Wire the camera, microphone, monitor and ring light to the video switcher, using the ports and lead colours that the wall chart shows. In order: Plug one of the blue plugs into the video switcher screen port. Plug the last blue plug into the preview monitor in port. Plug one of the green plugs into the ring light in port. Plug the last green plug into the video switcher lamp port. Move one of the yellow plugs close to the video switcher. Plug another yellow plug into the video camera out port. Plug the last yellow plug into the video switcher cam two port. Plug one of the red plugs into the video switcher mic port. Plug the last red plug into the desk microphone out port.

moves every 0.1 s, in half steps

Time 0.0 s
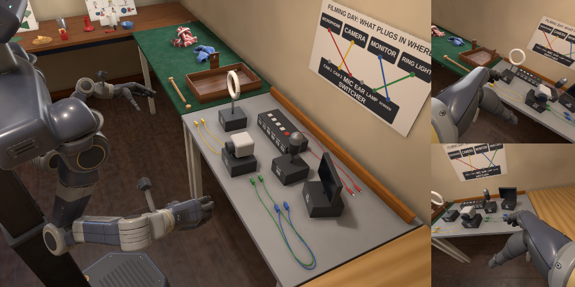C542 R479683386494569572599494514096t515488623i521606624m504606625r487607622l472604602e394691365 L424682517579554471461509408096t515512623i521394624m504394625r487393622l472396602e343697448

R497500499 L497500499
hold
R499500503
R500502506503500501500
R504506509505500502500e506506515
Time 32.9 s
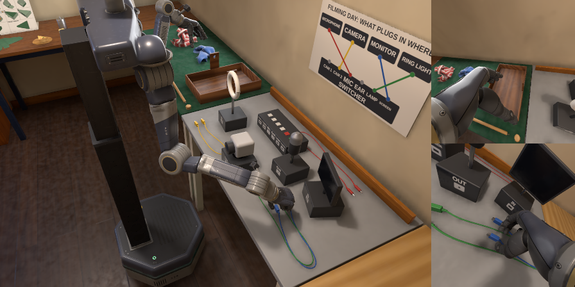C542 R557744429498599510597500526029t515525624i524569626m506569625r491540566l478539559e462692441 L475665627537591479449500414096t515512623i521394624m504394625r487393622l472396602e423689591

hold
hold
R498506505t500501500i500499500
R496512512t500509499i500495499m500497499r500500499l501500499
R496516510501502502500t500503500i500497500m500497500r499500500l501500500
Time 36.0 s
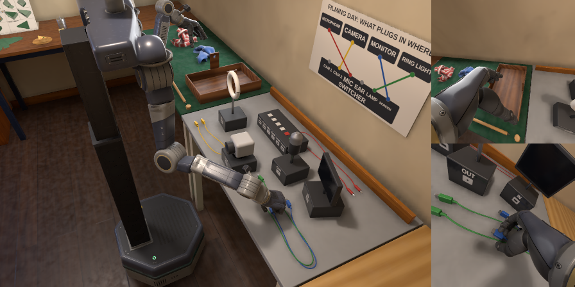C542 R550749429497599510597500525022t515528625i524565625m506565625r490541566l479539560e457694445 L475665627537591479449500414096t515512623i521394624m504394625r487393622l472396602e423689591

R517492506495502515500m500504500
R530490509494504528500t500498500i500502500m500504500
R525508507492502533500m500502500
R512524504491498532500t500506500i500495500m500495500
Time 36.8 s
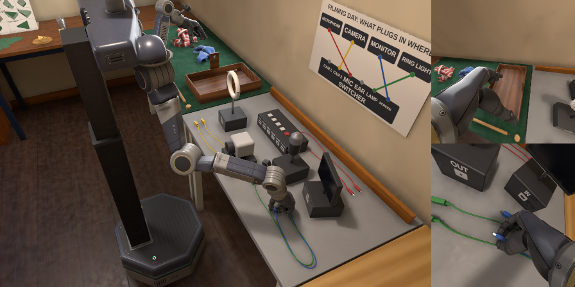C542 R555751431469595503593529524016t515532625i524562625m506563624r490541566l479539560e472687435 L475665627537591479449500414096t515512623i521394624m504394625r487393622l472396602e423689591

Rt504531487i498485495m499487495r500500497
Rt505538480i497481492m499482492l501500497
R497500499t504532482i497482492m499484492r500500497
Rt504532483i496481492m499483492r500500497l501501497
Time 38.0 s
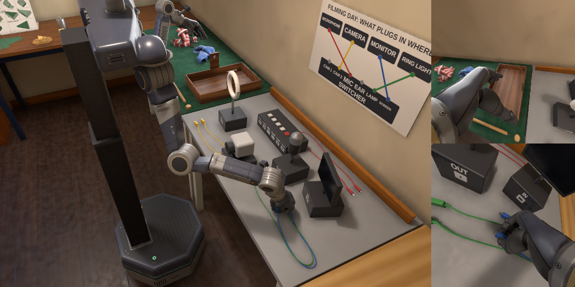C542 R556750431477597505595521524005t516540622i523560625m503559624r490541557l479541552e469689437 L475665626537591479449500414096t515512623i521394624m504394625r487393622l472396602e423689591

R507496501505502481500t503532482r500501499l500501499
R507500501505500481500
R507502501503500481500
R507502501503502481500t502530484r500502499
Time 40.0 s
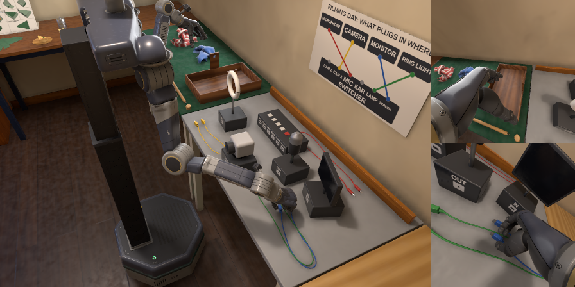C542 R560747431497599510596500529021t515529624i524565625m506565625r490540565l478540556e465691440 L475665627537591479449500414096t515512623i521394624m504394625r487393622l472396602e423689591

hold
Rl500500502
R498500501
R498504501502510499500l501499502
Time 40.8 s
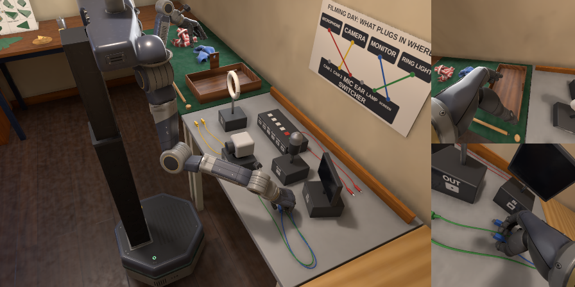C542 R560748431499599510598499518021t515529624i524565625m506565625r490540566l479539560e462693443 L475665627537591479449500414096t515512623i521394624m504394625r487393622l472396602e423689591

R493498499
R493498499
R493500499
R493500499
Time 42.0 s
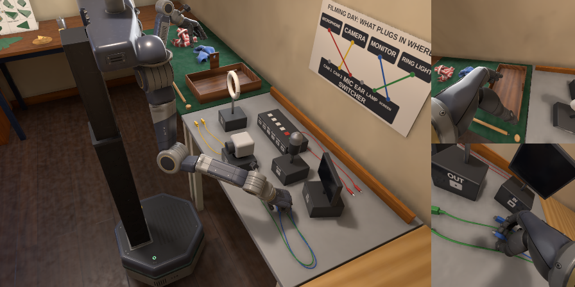C542 R556748431499599510598499518021t515529624i524565625m506565625r490540566l479539560e460693444 L475665627537591479449500414096t515512623i521394624m504394625r487393622l472396602e423689591

R488500498
R488500498
R488502498
R488502498
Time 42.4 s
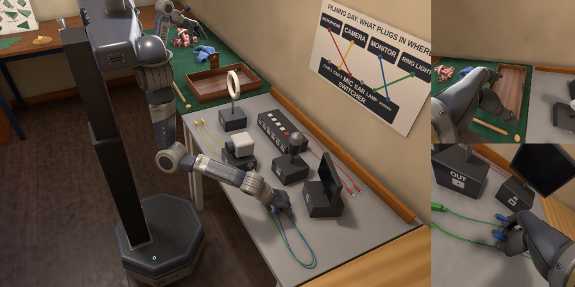C542 R554748430499599510598499518021t515529624i524565625m506565625r490540566l479539560e458694445 L475665627537591479449500414096t515512623i521394624m504394625r487393622l472396602e423689591

R489502500m500501500
hold
R496500500
hold
hold
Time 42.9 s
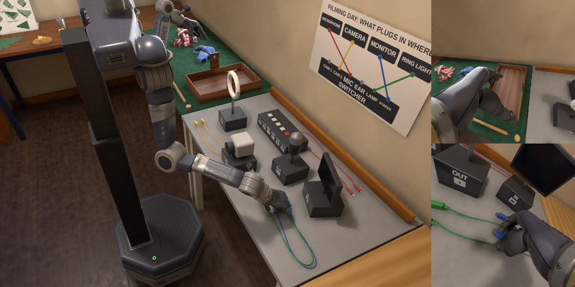C542 R553749430499599510598499518022t515529624i524565625m506566625r490540566l479539560e457694446 L475665627537591479449500414096t515512623i521394624m504394625r487393622l472396602e423689591

hold
hold
R503500503496504506500t500503500i500497500m500496500
R509498505492508512500t501509498i500497499m500497499r500501499l500500499
R510498504493506514500t502521493i499491497m500491497r500500497l500500498
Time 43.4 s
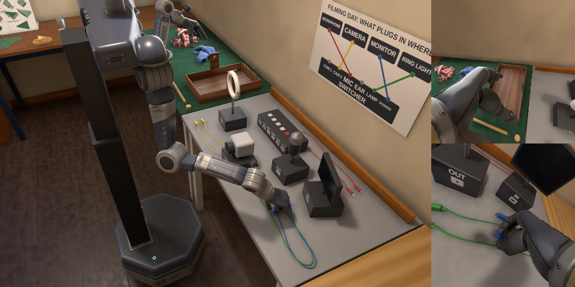C542 R554749431493600507599506514013t516534623i524562624m506562624r490540566l479539559e459694445 L475665627537591479449500414096t515512623i521394624m504394625r487393622l472396602e423689591

R510500503t502524491i498489497m500490496l501500497
R504500500500502494500t503526487i498487495m499487494r500500497
R500500500503502481500t503522488i498487495m499488495r500500497l501501497
R495500498504502477500t499488506i501501502m500502504r500500503l500500503
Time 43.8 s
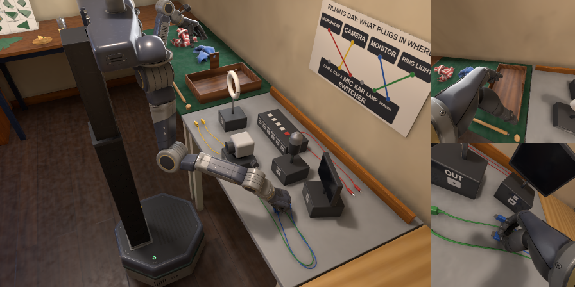C542 R556749431500600507599499513000t517551618i523557623m505552621r490540562l479539556e459694446 L475665627537591479449500414096t515512623i521394624m504394625r487393622l472396602e423689591

R493502499502500478500t499485506i501505502m501507504
R501502502501500493500t499496502i500499500m500501501r500501502l500500502
R507502501500500511500t499489503i500504501m500507502r500500501l500500501
R512504502498498520500t499492502m500507502
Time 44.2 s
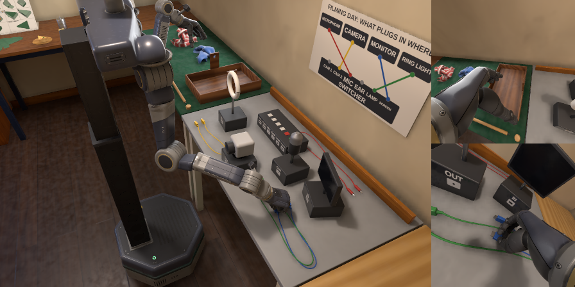C542 R557749431501600508599498513004t515538623i523558625m506556623r491540565l479539559e457695447 L475665627537591479449500414096t515512623i521394624m504394625r487393622l472396602e423689591

R512506502495498526500t500490502i500506501m501511503
R510508503497498529500t500494500i500506500m501512502
R507508501498498527500t500496500i500503500m501514504
R503508501499498518500m501515505
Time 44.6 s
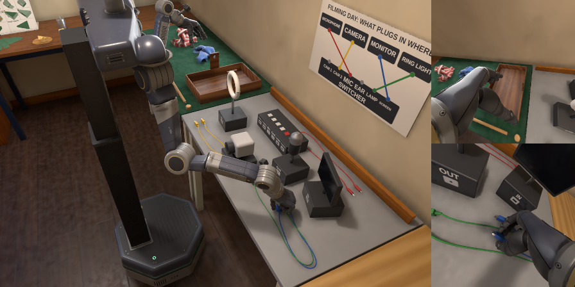C542 R558750431481598505597518514022t515530624i523565625m507568626r491540566l479539560e467691440 L475665627537591479449500414096t515512623i521394624m504394625r487393622l472396602e423689591

Rm500505502
Rm500499500
Rm500498500
Rm500497500
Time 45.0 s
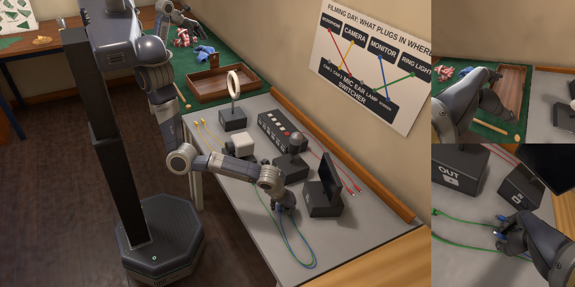C542 R558750431480598505597519515022t515529625i523565625m507567626r491540566l479539560e468690439 L475665627537591479449500414096t515512623i521394624m504394625r487393622l472396602e423689591

hold
Rm500498500
hold
R498498501499500498500
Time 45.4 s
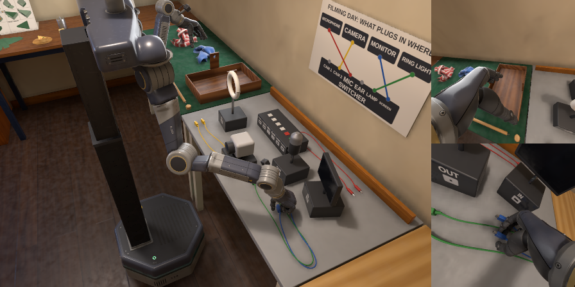C542 R558751431480598505597519515021t515529625i523565625m507565626r491540566l479539560e468690439 L475665627537591479449500414096t515512623i521394624m504394625r487393622l472396602e423689591

R501500502500496489500
R503500501502494478500t500504500i500496500m500496500
R500498500503496475500t500505500i500495500m500494500
R496498500504500477500t500505500i500495500
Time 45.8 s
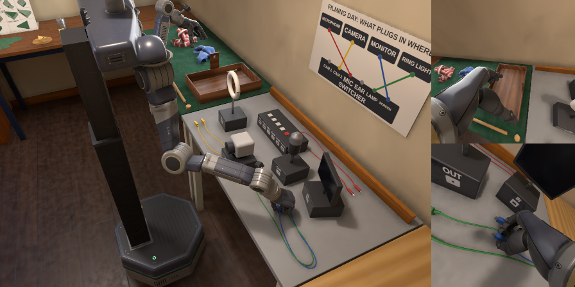C542 R559751432495600506598504518013t515533625i523561626m507560626r491540566l479539560e464692442 L475665627537591479449500414096t515512623i521394624m504394625r487393622l472396602e423689591

R496500500503500486500t500505500i500494500m500495500
Rt500501500i500499500m500499500
R504500500500492500500t501513496i499494498m499493497r499501499l500500499
R509500501500484500500t502517494i499492497m499492496r500500498l500500498
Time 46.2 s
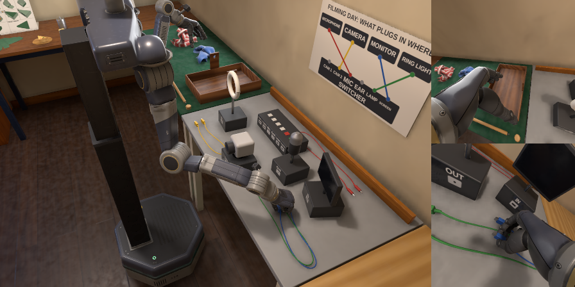C542 R560751432499600506598500522007t515536624i523558625m506557625r490540565l479539559e462693443 L475665627537591479449500414096t515512623i521394624m504394625r487393622l472396602e423689591

R507498501500486500500t500506498i500497499m500497499r500500499l500500499
Rt500497501i500501501m501502501r500500501l500500501
Rt500496501i500503501m500503501
Rt500495500i500504500m500504500r500500501
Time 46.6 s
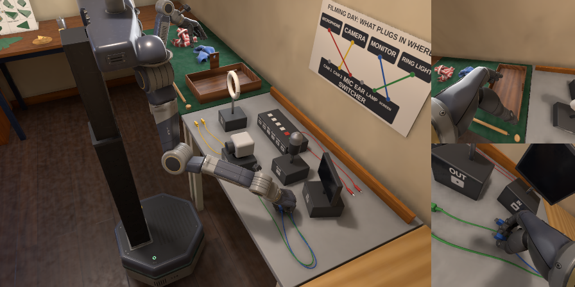C542 R561751432498600506597500526012t515533625i524560626m507559626r490540566l479539559e464692441 L475665627537591479449500414096t515512623i521394624m504394625r487393622l472396602e423689591

Rt500495500i500505500m500505500
Rt500495500i500506500m500506500
Rt500497500i500504500m500504500
Rt500499500
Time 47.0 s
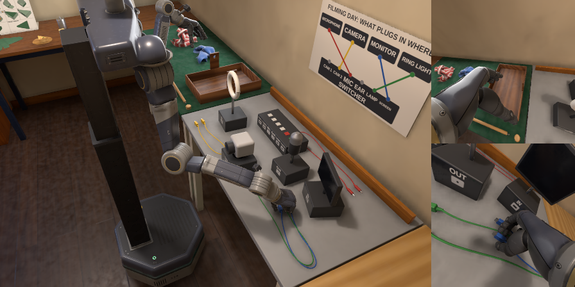C542 R561751432498600506597500526023t515528625i524566626m507565626r490540566l479539560e464692441 L475665627537591479449500414096t515512623i521394624m504394625r487393622l472396602e423689591

hold
hold
R497492499502502499500
R497486497504504500500
R496482495504504500500
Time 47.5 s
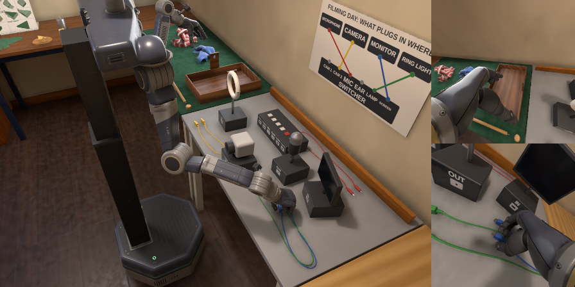C542 R561749432498600508597500524023t515528625i524566626m507565626r490540566l479539560e464692441 L475665627537591479449500414096t515512623i521394624m504394625r487393622l472396602e423689591

R496482495504504500500
R495488498
hold
R498498501
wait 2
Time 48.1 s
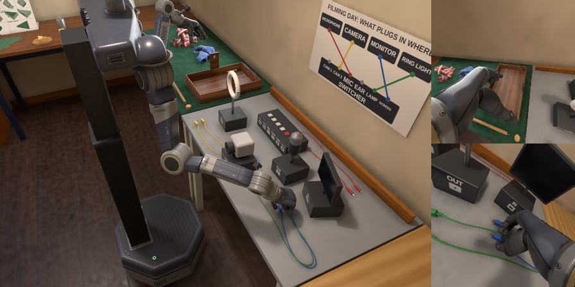C542 R560747431498600510597500523023t515528625i524566626m507565626r490540566l479539560e463692441 L475665627537591479449500414096t515512623i521394624m504394625r487393622l472396602e423689591

R499502503501506502500
R499506503501510502500
R496504502
R494500500500502500500
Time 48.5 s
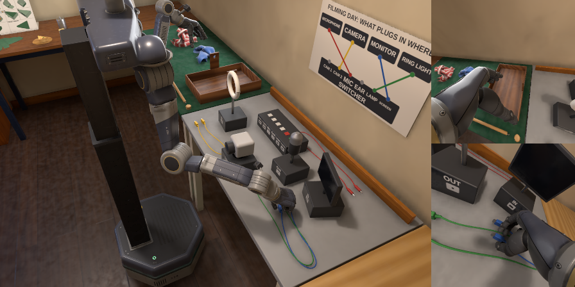C542 R560748432498599510598500518023t515528625i524566626m507565626r490540566l479539560e463692442 L475665627537591479449500414096t515512623i521394624m504394625r487393622l472396602e423689591

R493498499
R493498499
R493498499
hold
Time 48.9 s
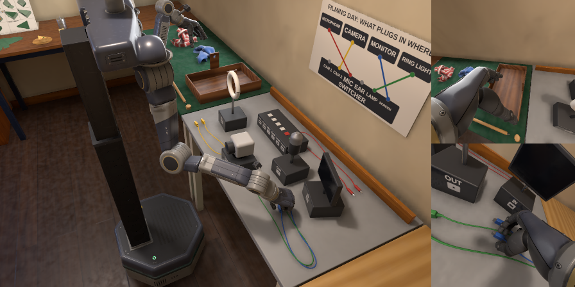C542 R559748431498599510598501518023t515528625i524566626m507565626r490540566l479539560e462693443 L475665627537591479449500414096t515512623i521394624m504394625r487393622l472396602e423689591

R494500500
R493498499e494500496
R493498499e494500496
R495498498e496500500
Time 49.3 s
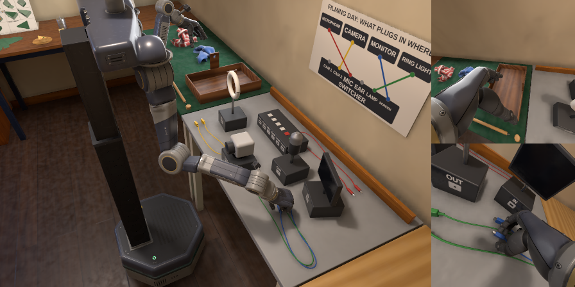C542 R558748431498599510598501518023t515528625i524566626m507565626r490540566l479539560e461693443 L475665627537591479449500414096t515512623i521394624m504394625r487393622l472396602e423690591

R494498500
R493498499
R491498499
R490498497
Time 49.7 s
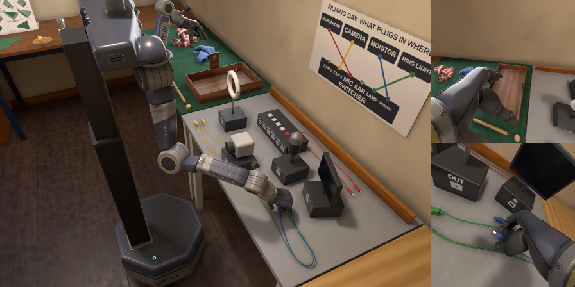C542 R557748431498599510598501518023t515528625i524566626m507565626r490540566l479539560e460693443 L475665627537591479449500414096t515512623i521394624m504394625r487393622l472396602e423689591

R490500497
R490500497
R488500498
R487502499
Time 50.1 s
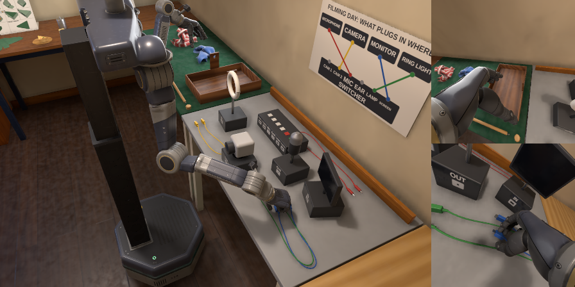C542 R555748431498599510598501518023t515528625i524566626m507565626r490540566l479539560e459694444 L475665627537591479449500414096t515512623i521394624m504394625r487393622l472396602e423689591

R488502498
R491500499
R496500500
R497500499m500500499
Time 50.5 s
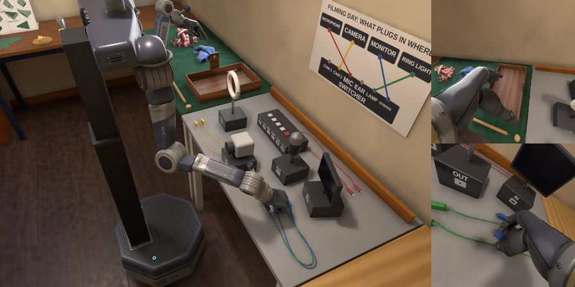C542 R553748431498599510598501518023t515528625i524566626m507565626r490540566l479539560e458694445 L475665627537591479449500414096t515512623i521394624m504394625r487393622l472396602e423689591

hold
hold
Rm499500500
R498500501500502500500t500507500i500493500m500496501
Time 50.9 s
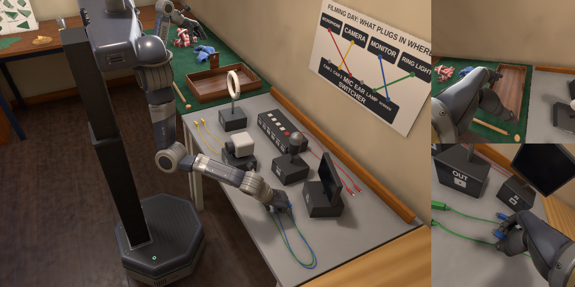C542 R553748430497599510598501518023t515528625i524566626m506565625r490540566l479539560e458694445 L475665627537591479449500414096t515512623i521394624m504394625r487393622l472396602e423689591

R498500501496506500500
R499500503492508497500t500506499i500493499m500496500
R502500504496504495500t500506499i500493499m500495500
R503500501500502494500t500505500i500494500m500495500
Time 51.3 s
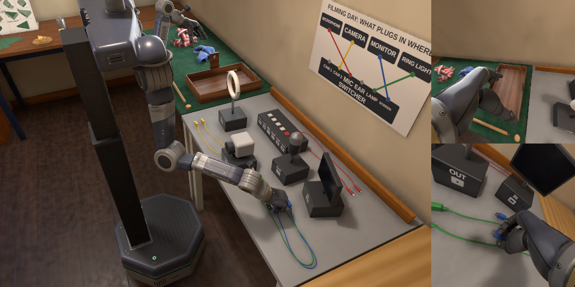C542 R554749431500600507599499514008t515536624i524557625m506560625r490540566l479539560e456695448 L475665627537591479449500414096t515512623i521394624m504394625r487393622l472396602e423689591

R504500500501500493500i500495500m500495500
R507500501503500490500t500504500i500495500m500495500
R507500501503502490500t500505500m500495500
R504500500501502491500t500502499i499499499m500501500
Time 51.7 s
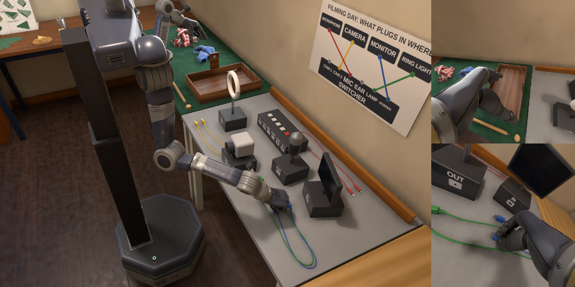C542 R556749431506599508599493513000t515541625i524551626m506552625r490540566l479539560e456695449 L475665627537591479449500414096t515512623i521394624m504394625r487393622l472396602e423689591

R506500500t501512496i498493498m500496498r500500499l500500499
R507500501t503527487i496487494m499489494r500500497l501500497
Rt506539478i494480490m498482490
Rt505535480m498484491r500500497l501501497
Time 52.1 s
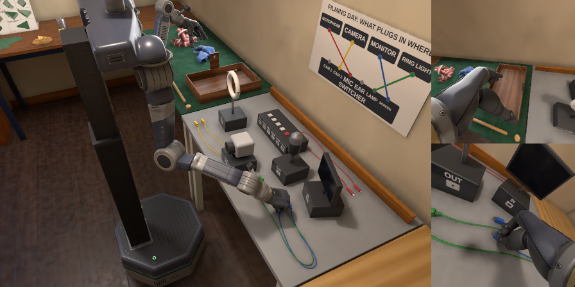C542 R557749431508599508599491513000t514545623i523548625m506550624r490540563l479539557e456695449 L475665627537591479449500414096t515512623i521394624m504394625r487393622l472396602e423689591

Rt506535479m498485491r500500497l501501497
Ri494483491r500500497
Rr500500497l500500498
Rr500500497l500500498
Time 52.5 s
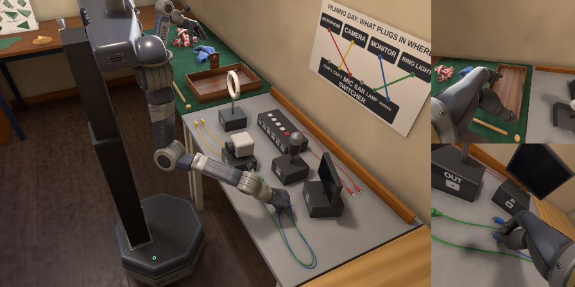C542 R557749431508599508599491513000t515548622i524549625m506550624r491540560l479540554e456695449 L475665627537591479449500414096t515512623i521394624m504394625r487393622l472396602e423689591

Rt505532481i494483491l500500498
Rt505531481r499501498l500501498
Ri494484491
Rt505530483i494484492m498486492r500502499
Rt505531481i494484491m498485491r500502499l500501500
Ri494485492
Rt504528483i494485492m498486492
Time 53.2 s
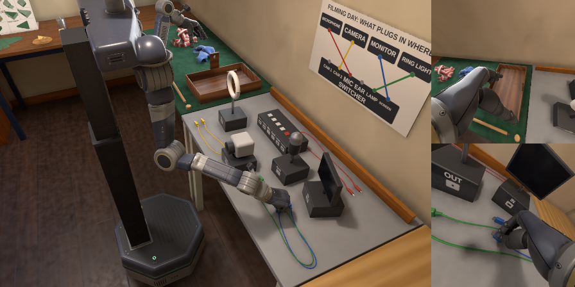C542 R557749431508599508599491513000t515549622i524549625m506550624r490542557l478541552e456695449 L475665627537591479449500414096t515512623i521394624m504394625r487393622l472396602e423689591

Rt505531480i494482491m498484490
Rt506533479i494480490
Rt506533479r500501499l500500499
Rt505531480i494482490
Rt505529482i494484491m499485491
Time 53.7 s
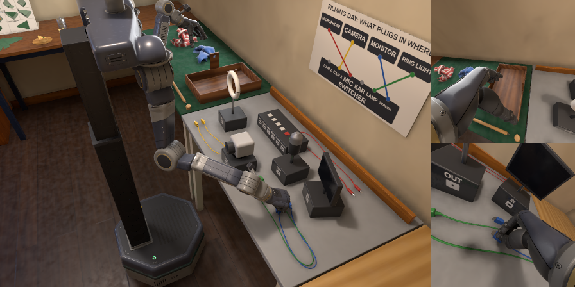C542 R557749431508599508599491513000t515549622i524548624m506550624r490543556l478542551e456695449 L475665627537591479449500414096t515512623i521394624m504394625r487393622l472396602e423689591

Rt505530482
Rt506532479i494483491m499484490
R500500500501500497500t506531480i494484491
R504498500501510493500t504522487i496489494m500489493r500499502l500499501
R509496501501518491500t502504498i499499499m500498499r500498506l501498505
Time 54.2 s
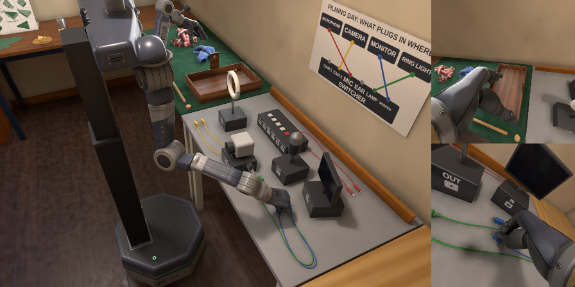C542 R558749431511599508599488510000t515551621i524548624m504550623r490543556l478541551e456696450 L475665627537591479449500414096t515512623i521394624m504394625r487393622l472396602e423689591

R510498503501512493500t501487503i500508501m502507502r500499506l501497506
R507500501500504500500t500484504m502508503r500499504l501499506
R509502501499500513500t500480504i500510501m501512503r500500502l500500504
R512502502498498527500t499484504i499505500m501509502r500500502
